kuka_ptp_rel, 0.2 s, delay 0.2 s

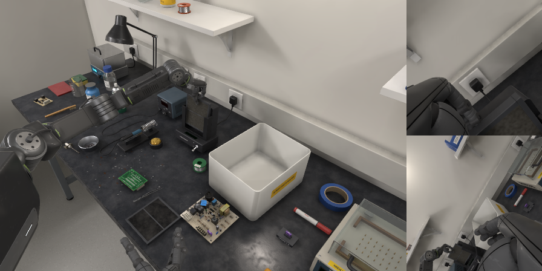R joints 39 38 -21 120 -80 53 -96, 449 -41 384, -35 93 13, 88 37 -31, 81, tips 13 -10 103, 18 89 104, 3 90 105, -11 90 102, -24 88 86. L joints 49 68 -18 56 48 -64 20, 526 707 216, 14 3 -99, -70 -70 -12, 7, tips 11 -14 104, 17 -34 102, 4 -33 101, -8 -34 51, -17 -33 47. Torso joints 789. Camera 550 -330 858, -2 78 -63, 100 1 -1

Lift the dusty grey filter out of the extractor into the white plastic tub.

R: PTP_REL {A1 -0.06, A2 0.05, A3 0.07, A4 0.03, A5 0.06, A6 0.00, A7 -0.03}
L: PTP_REL {A1 -2.07, A2 1.12, A3 0.59, A4 2.27, A5 0.76, A6 -0.30, A7 1.48}
L: GRIP(0.1)
L: SET_middle({middle_x 0.0, middle_y 1.0, middle_z -0.1})
L: SET_ring({ring_x 0.1, ring_y 0.1, ring_z -1.2})
L: SET_little({little_x -0.2, little_y -0.6, little_z -1.7})
